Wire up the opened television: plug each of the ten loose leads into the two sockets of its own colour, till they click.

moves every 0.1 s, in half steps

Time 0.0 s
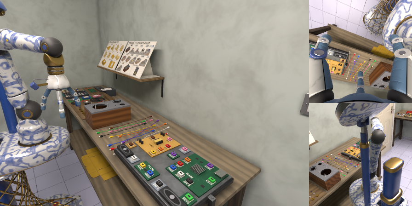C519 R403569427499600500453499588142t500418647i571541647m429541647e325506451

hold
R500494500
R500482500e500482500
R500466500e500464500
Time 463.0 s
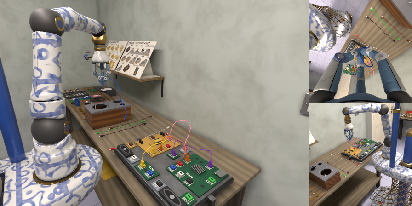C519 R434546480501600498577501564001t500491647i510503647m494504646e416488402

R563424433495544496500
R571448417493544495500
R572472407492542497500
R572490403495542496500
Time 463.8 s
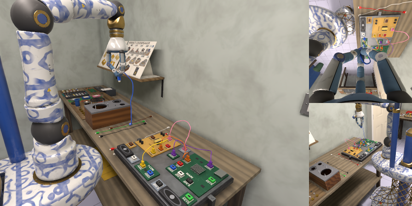C519 R465533441503600491600497504001t500491647i510503647m494504646e420486379

R572500396496542494500
R571500398496542494500
R574500401494542494500
R581500406495542492500
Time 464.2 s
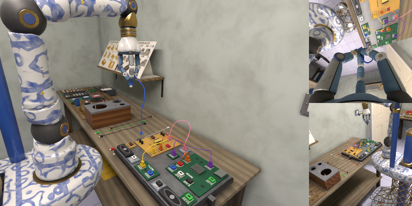C519 R481533419504599488596493473001t500491647i510503647m494504646e419486373

R588500415495542492500
R598500425495542492500
R608500442495542492500
R618500458495542490500
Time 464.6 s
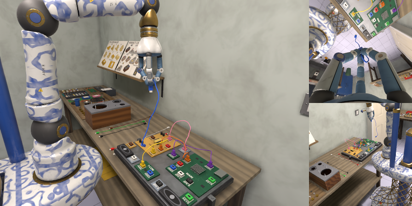C519 R502533402504599485582488444001t500491647i510503647m494504646e423486386

R621500476495542490500
R626504488495540490500
R624524494495540490500
R615548495498540489500
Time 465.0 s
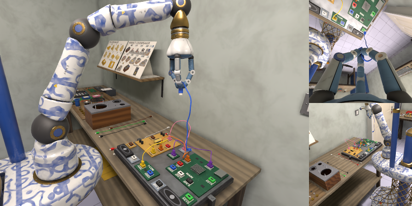C519 R528534399505598480559481422001t500491647i510503647m494504646e447496409

R592578497498538489500e578556537
R566602499498534489500e548544537
R537614503499528491500e517526536
R509616505500524494500
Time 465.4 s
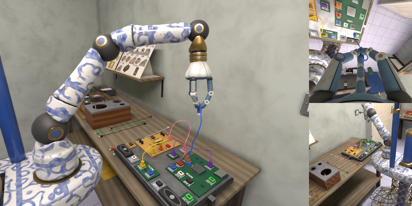C519 R543554398507597478535477409001t500491647i510503647m494504646e458505416

R462602510500518494500
R421586514499512496500
R399574514499506497500
R399572514498504499500
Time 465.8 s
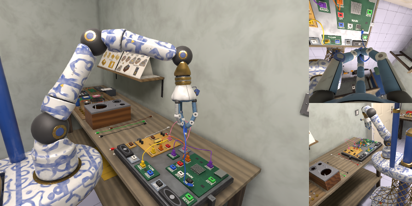C519 R529574400508597477525476406001t500491647i510503647m494504646e444499420

R402574513500502500500
R404576512
R414576509
R431576509
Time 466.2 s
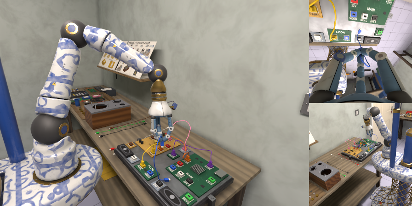C519 R508591402509597477525475406001t500491647i510503647m494504646e430494417

R450576508
R467574503
R482566502
R491556501
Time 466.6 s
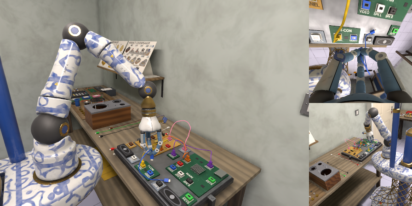C519 R500607403508597476524475406001t500491647i510503647m494504646e431496422

R496546501
R500534500
R500518500
hold
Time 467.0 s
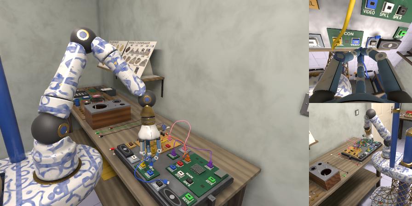C519 R500615404508597476524475406001t500491647i510503647m494504646e435499425

hold
hold
hold
hold
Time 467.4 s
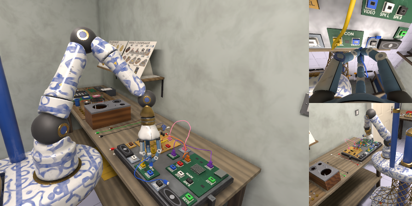C519 R500615404508597477524475406001t500491647i510503647m494504646e435499425

hold
hold
hold
hold
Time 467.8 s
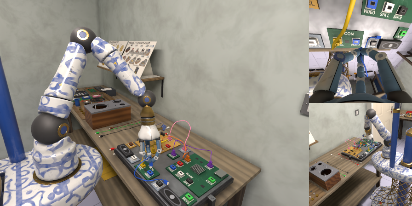C519 R500615404508597477524475406001t500491647i510503647m494504646e435499425

hold
hold
R507482498
R512462496
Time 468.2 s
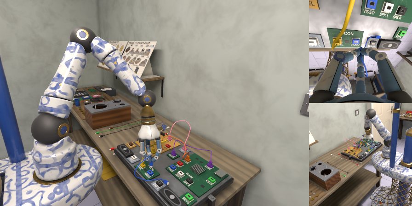C519 R500613403508597477524475406001t500491647i510503647m494504646e435499424

R517448493499494502500
R524442494501486504500
R532438493501470509500
R538440488500452513500
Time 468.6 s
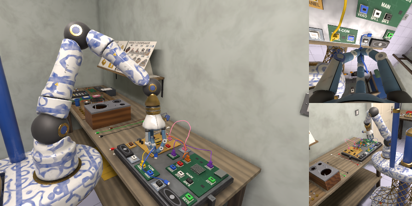C519 R505601402507597478537477410001t500491647i510503647m494504646e433495418

R543450486502440513500
R545460487501434515500
R549468488501432515500
R552474487502432513500
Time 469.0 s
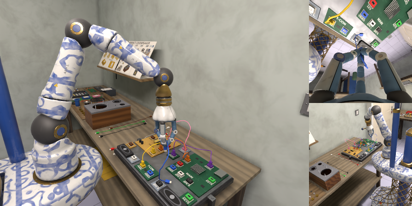C519 R514592400506598481572483433001t500491647i510503647m494504646e439494411

R552478485504432512500
R552478487504432512500
R552478487502432511500
R552480487503430510500
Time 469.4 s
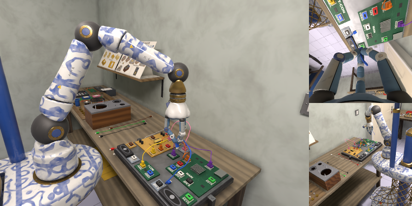C519 R527587397504599487599494484001t500491647i510503647m494504646e448496408

R552478485505430508500
R552478485505432508500
R552486487504432508500
R552496487504430506500
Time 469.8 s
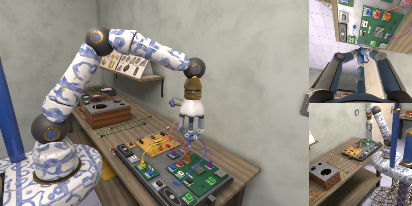C519 R538582394502600492593501536001t500491647i510503647m494504646e458500404

R541518487504430506500e541524487
R527540491505432504500e534522489
R510554497505432504500
R496560501506432502500
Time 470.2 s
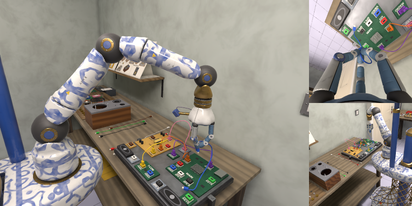C519 R545590393500600497562502578001t500491647i510503647m494504646e466505401

R479568505506440502500
R461572509504454501500
R430558517502474501500
R401538526
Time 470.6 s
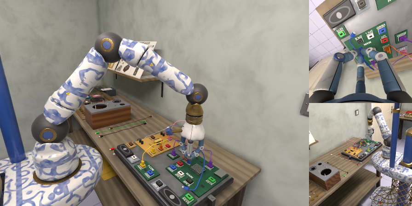C519 R538604394500600500533500594001t500491647i510503647m494504646e464503399

R392522529
R397516526500500500500
R410512525
R420510522
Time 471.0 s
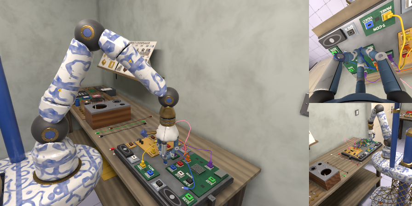C519 R515609400501600500531500595001t500491647i510503647m494504646e450494398

R434512517
R447516512
R462520510
R478520507
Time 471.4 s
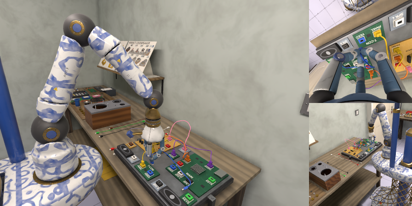C519 R501612403500600500531500595001t500491647i510503647m494504646e444492397

R490514503
R497504501
hold
hold
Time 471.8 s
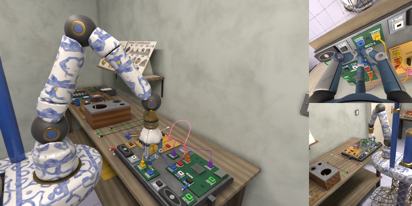C519 R500614404500600500531500595001t500491647i510503647m494504646e444492398

hold
hold
hold
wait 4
R498508499500502500500t500501499
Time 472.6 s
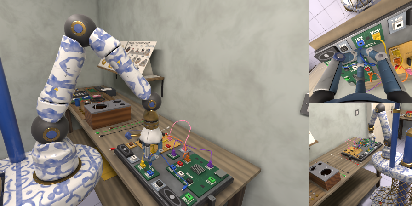C519 R500614404500600500531500595001t500491647i510503647m494504646e444492398

R496514499500504500500t500502499
R494518500500506500500t500503498
R494520500500508500500t500505498
R498518499500506500500t500506497
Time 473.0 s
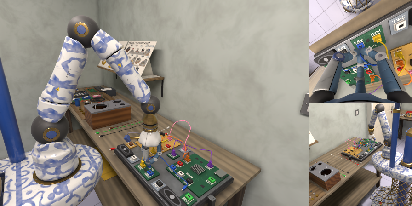C519 R499617404500600500535500594002t500490647i510502647m494504646e446493399

R500516500500504500500t500508496
R502512501
R504508501
hold
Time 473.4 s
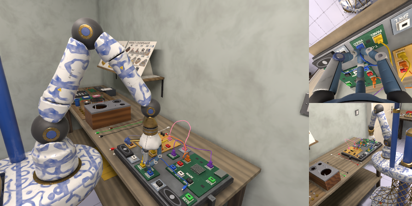C519 R499621404500600500537500593002t500490647i510503647m494504646e449494400

hold
R500500500
hold
hold
hold
